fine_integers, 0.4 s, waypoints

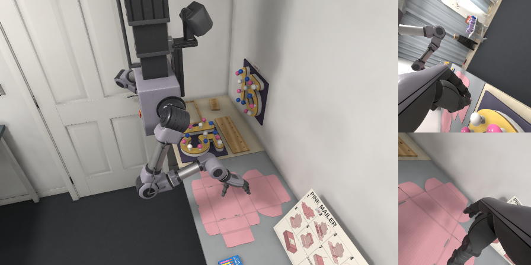R 294 -303 964, 1 -11 -99, 100 8 0, 96, tips 15 -12 123, 26 105 124, 5 106 125, -16 106 122, -40 102 103. L 116 201 937, 36 -30 -88, 38 91 -15, 0, tips 15 -42 124, 21 -52 125, 5 -49 125, -12 -41 60, -27 -38 55. Base. Camera -88 -1136 2082, 19 75 -63, 97 -26 -2
29449,-30311,96427,20772,22436,-1212,9600,1502,-1207,12306,2592,10544,12443,500,10634,12532,-1610,10620,12174,-3973,10203,10318,11593,20101,93653,4804,26559,-3285,0,1484,-4188,12384,2084,-5208,12541,500,-4918,12492,-1152,-4104,6012,-2727,-3828,5501,0,0,0

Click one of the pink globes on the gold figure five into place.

29501,-30305,96458,20771,22434,-1214,9600,1499,-1201,12307,2592,10539,12445,500,10631,12533,-1610,10615,12175,-3972,10200,10320,14745,24591,92865,3960,28943,-1352,0,1484,-4567,12269,2080,-4963,12450,500,-4865,12396,-1138,-4091,5978,-2728,-3826,5508,11,12,0
